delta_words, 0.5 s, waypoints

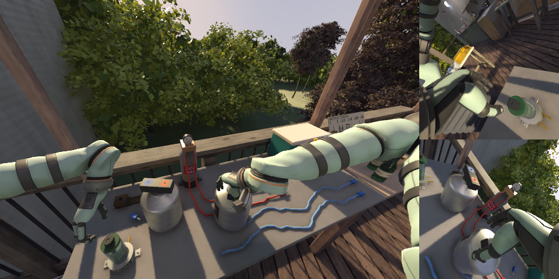R 63 394 286, 0 100 0, -55 0 83, 63, tips 12 1 104, 20 77 105, 5 77 106. L -316 426 207, 0 100 0, 6 0 100, 41, tips 13 -12 104, 20 -66 105, 5 -66 105. Base. Camera 666, 1 53 85, 100 -1 0

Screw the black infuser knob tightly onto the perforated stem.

done
